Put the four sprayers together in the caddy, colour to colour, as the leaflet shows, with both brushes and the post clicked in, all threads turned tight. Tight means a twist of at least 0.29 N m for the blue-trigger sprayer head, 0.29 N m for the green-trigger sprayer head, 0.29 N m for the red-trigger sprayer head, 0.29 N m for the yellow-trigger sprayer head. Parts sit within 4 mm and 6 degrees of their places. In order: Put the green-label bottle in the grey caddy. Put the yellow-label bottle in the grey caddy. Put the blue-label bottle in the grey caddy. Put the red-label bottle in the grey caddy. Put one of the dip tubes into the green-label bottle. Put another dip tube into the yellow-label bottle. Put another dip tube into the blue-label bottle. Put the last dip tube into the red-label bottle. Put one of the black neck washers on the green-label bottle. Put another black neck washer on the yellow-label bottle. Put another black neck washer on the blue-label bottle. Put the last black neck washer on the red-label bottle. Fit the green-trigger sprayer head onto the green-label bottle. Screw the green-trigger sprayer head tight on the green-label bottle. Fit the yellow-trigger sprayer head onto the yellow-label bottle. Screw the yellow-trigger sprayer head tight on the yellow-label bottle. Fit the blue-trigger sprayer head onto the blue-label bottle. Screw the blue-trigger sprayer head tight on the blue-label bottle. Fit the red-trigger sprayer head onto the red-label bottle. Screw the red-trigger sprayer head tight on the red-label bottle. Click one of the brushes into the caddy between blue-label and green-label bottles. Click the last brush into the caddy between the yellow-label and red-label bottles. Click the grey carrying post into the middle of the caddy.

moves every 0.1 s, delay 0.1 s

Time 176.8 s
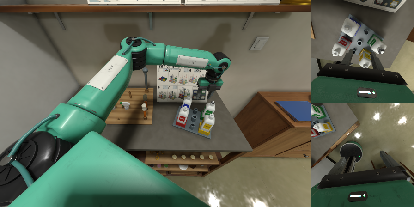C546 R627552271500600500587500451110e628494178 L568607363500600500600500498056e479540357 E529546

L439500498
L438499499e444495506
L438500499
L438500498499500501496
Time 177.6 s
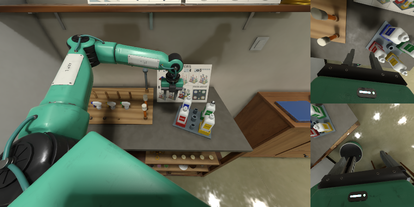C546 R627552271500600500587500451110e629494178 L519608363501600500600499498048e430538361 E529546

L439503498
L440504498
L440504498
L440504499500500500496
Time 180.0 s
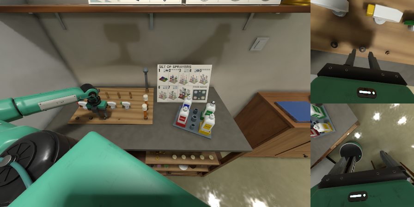C546 R628553271500600500587500451110e629494178 L409646361500600500600500498040e352565293 E529546

hold
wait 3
L502499499
Le501503502
hold
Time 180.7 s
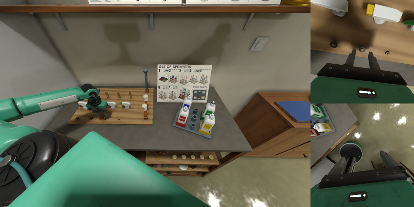C546 R628552271500600500587500451110e629494178 L410646361500600500600500498040e352565293 E529546

hold
hold
L500508499
L500516499
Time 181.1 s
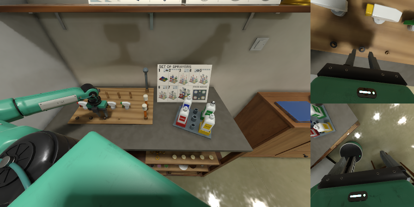C546 R628552271500600500587500451110e629494178 L410646361500600500600500498040e352566293 E529546

L500518499
L500513499
L500507499
hold
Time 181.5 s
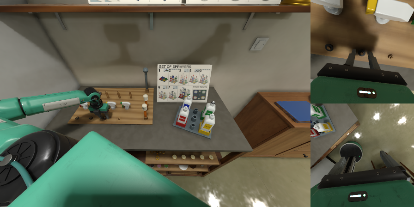C546 R628552271500600500587500451110e629494178 L410653361500600500600500498040e353565296 E529546

hold
L500499499500500500481
hold
hold
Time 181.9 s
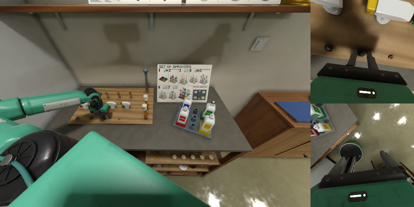C546 R628552271500600500587500451110e629494178 L410653361500600500600500498023e353565296 E529546

hold
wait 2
L500493499
L502486498
L511478497
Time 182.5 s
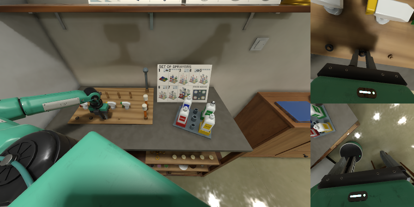C546 R628552271500600500587500451110e629494178 L410652361500600500600500498023e353565296 E529546

L522472496
L534469495
L543469494
L547469494
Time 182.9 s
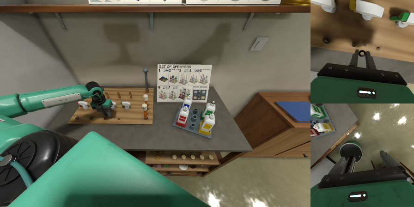C546 R628552271500600500587500451110e629494178 L420641360500600500600500498023e354564298 E529546

L548468493
L547469493
L547470492
L547470493
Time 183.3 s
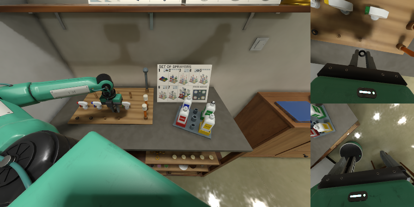C546 R628552271500600500587500451110e629494178 L440628357500600500600500498023e359561311 E529546

L548469493
L548471493e531480540
L549474492
L550480492
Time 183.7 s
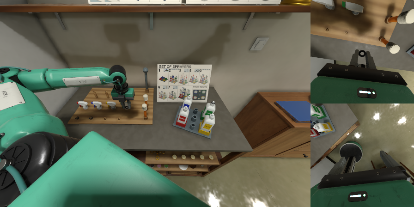C546 R628552271500600500587500451110e629494178 L460616355500600500600500498023e370554327 E529546

L553486491
L556491492
L556494493501500499500
L555495492e555483532
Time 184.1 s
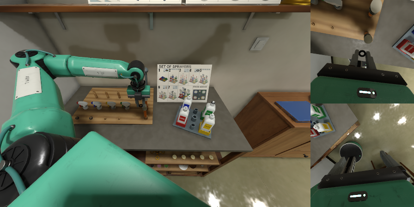C546 R628552271500600500587500451110e629494178 L482611352499600500600501498023e388546344 E529546

L555495491e558483528
L555495491e559486524
L556496492e560491521
L556495492e560492517
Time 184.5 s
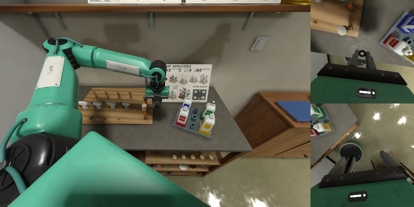C546 R628552271500600500587500451110e629494178 L505609348500600500600500498023e411539356 E529546

L555495492e558494513
L554495492e557496509
L554495492e558496505
L554495492e556497502
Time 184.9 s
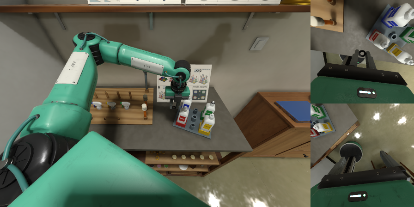C546 R627552271500600500587500451110e629494178 L529608345500600500600500498023e436536361 E529546

L554494492e555499499
L554494492e555500496
L554494492e554500493
L550494493e549501491
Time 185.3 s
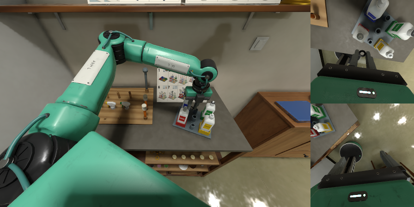C546 R627552271500600500587500451110e628494178 L551606342500600500600500498023e459535361 E529546

L546495493e546501489
L541496494
L537497495
L531502496
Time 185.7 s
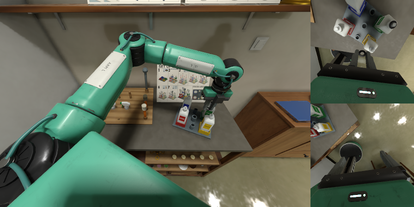C546 R627552271500600500587500451110e628494178 L571604340500600500600500498023e479535356 E529546

L524507496
L513512498
L504514499
L499509500
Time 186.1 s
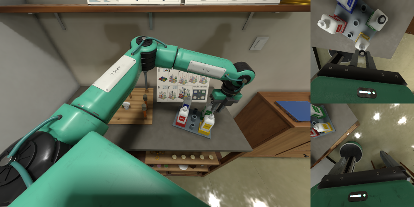C546 R627552271500600500587500451110e628494178 L579608339500600500600500498023e489538353 E529546

L498503500
L498500500
hold
hold
hold
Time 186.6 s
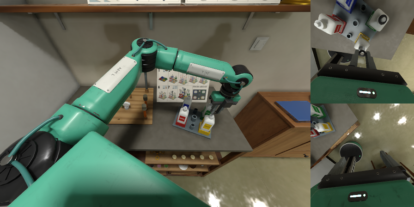C546 R627552271500600500587500451110e628494178 L580610338500600500600500498023e489539353 E529546

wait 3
L497499500
L496499500
hold
hold
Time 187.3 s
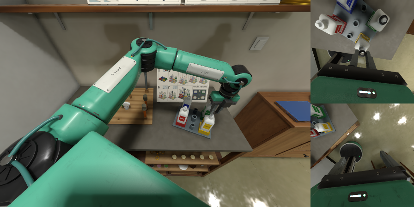C546 R627552271500600500587500451110e628494178 L579610339500600500600500498023e488539353 E529546

hold
L498506499
L498512500
L497513500
L498508500
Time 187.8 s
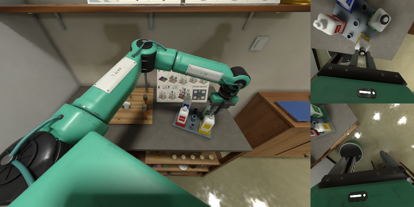C546 R627552271500600500587500451110e628494178 L579612339500600500600500498023e489541354 E529546

L498507499
L499507499
hold
hold
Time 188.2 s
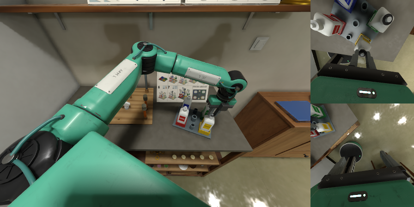C546 R627552271500600500587500451110e628494178 L579616339500600500600500498023e489543354 E529546

hold
L498499500500500500537
hold
hold
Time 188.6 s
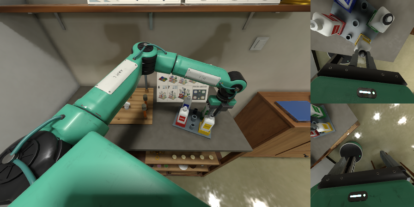C546 R627552271500600500587500451110e628494178 L579616339500600500600500498033e489543354 E529546

hold
hold
hold
L499492499
L496484499
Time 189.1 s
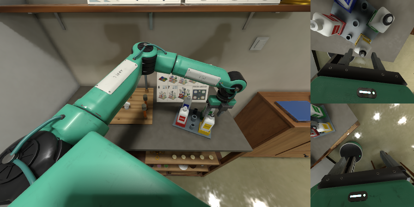C546 R627552271500600500587500451110e628494178 L579616339500600500600500498060e489543354 E529546

L481477501
L463476504500500500497e467483510
L449483506e454485513
L442493507e450492513
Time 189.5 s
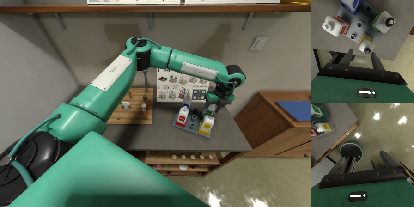C546 R627552271500600500587501451110e628494178 L571609339500600501600500498057e481538356 E529546

L439499507e445497512
L439500507500500500496e444498509
L439500506
L438500506
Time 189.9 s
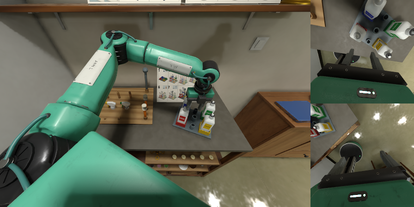C546 R627552271500600500587500451110e628494178 L548607342501600501600499498053e459535361 E529546

L438501507499500501500
L439502507499500501496
L439503507e441504491
L439503506
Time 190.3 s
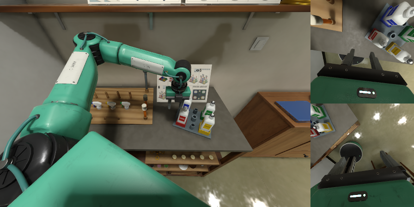C546 R627552271500600500587500451110e629494178 L523607345501600500600499498049e433537361 E529546

L440504506
L439504506500500501496
L439504506e440512475
L440504506e440513470
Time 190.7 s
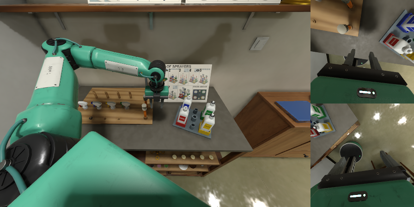C546 R628552271500600500587500451110e629494178 L499609348501600500600499498045e407540354 E529546

L440504506e444516466
L439505506500499501497e445520461
L440506506e447521457
L442509506500500500500
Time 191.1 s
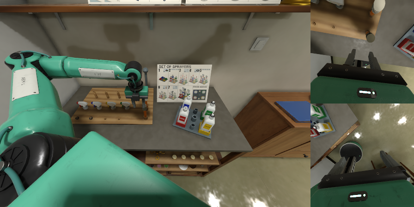C546 R628552271500600500587500451110e629494178 L474611351500600500600500498042e382547340 E529546

L442512507
L442515506
L443517505
L444517505500500501497
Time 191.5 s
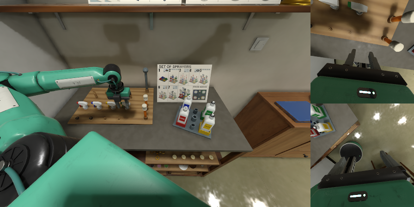C546 R628552271500600500587500451110e629494178 L450616354501600500600499498042e364557319 E529546

L444517505e479519454
L444517506e482519455
L444518506
L444518506
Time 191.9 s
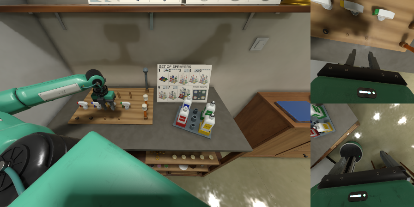C546 R628552271500600500587500451110e629494178 L427624357501600500600499498039e354566299 E529546

L443518506e492509466
L445517505e494508470
L449516505e496506476
L452516505500500500500e497505480
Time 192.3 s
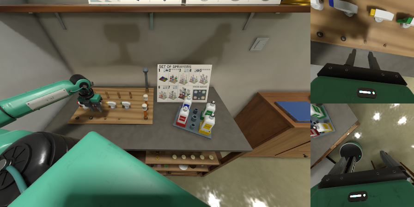C546 R628552271500600500587500451110e629494178 L404632360500600500600500498039e350570284 E529546

L459519504
L468521503
L482521501
L494520500e500501501
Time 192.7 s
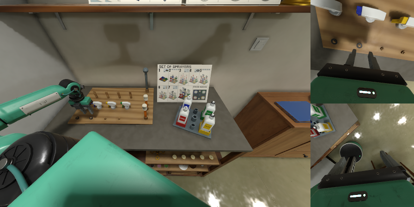C546 R628552271500600500587500451110e630494179 L386640362501600500600499498039e349571278 E529546

L500512499
L501505499
hold
hold
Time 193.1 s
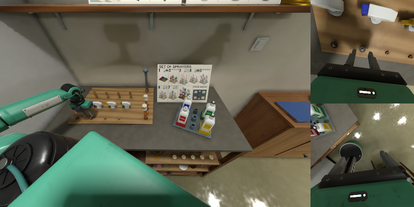C546 R628552271500600500587500451110e629494178 L384646362500600500600500498039e349571278 E529546

hold
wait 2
L502499498
hold
hold
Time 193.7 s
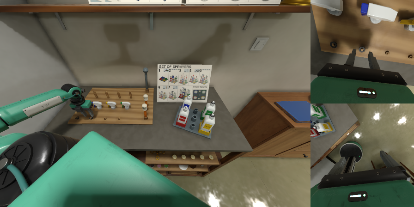C546 R628552271500600500587500451110e630494178 L385646362500600500600500498039e349571279 E529546

hold
L500508499
L500516499
L500517499
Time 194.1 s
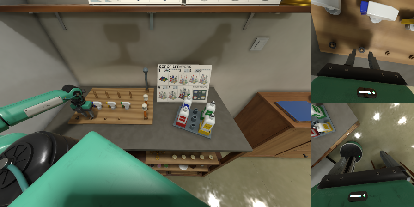C546 R628552271500600500587500451110e629494179 L385649362500600500600500498039e349571279 E529546

L500513499e501502504
L500507498
hold
hold
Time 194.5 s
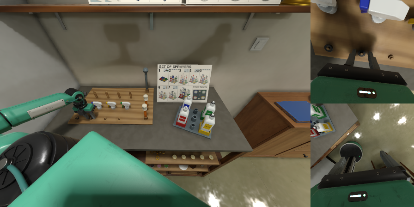C546 R628552271500600500587500451110e630494178 L385654361500600500600500498039e350571280 E529546

L500499499500500500482
hold
hold
hold
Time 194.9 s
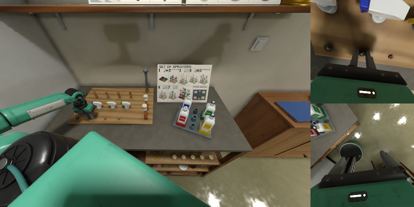C546 R628552271500600500587500451110e630494178 L385654361500600500600500498023e350571280 E529546

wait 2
L500493499
L503486499
L514479500
L527474501e501498509
L541473504e503498519
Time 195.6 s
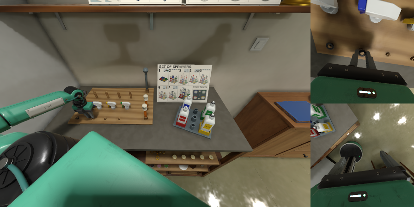C546 R628552271500600500587500451110e630494179 L387649361500600500600500498023e350570280 E529546

L550474505e505495528
L554475505e507492534
L555475504500500500500e509491537
L554476504e512490540
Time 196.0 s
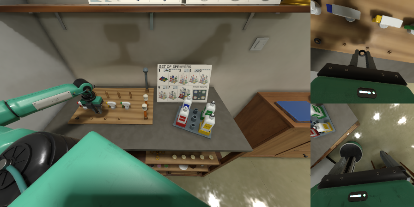C546 R628552271500600500587500451110e629494179 L406638364500600500600500498023e352568291 E529546

L554476504
L554476505
L555475505
L554476504
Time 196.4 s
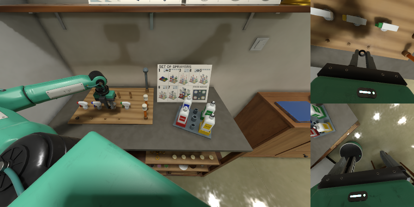C546 R628552271500600500587500451110e629494178 L429629366500600500600500498023e358563308 E529546

L554476504
L554476504
L554476505501500500500
L555479505e540476542
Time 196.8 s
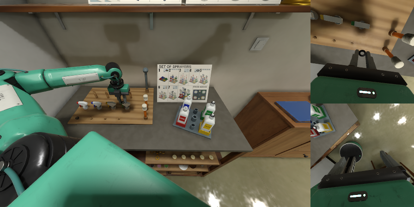C546 R628552271500600500587500451110e629494178 L451619368500600500600500498023e369554326 E529546

L557482504e544474540
L557486505e549477538
L558489505e551480535
L558492505e554483532
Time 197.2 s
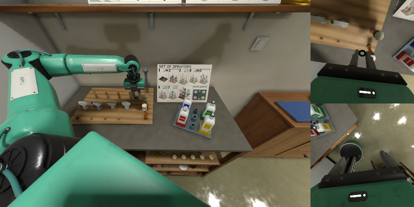C546 R628552271500600500587500451110e629494178 L475611370499600500600501498023e387544343 E529546

L558493504e554486528
L558493505e555488524
L558493505e557490521
L558493505e558494518
